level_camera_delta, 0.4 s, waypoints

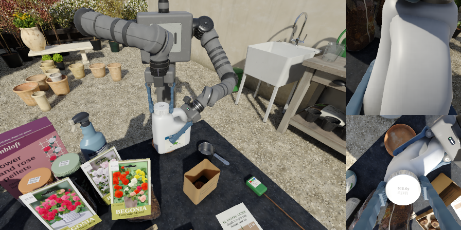R -47 372 552, 0 100 0, 100 0 -5, 60. L -27 512 564, -75 52 -40, -47 0 88, 89. Camera 658, 0 59 81, 100 0 0

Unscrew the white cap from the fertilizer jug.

R500500500500500500516 L500498500500500500491
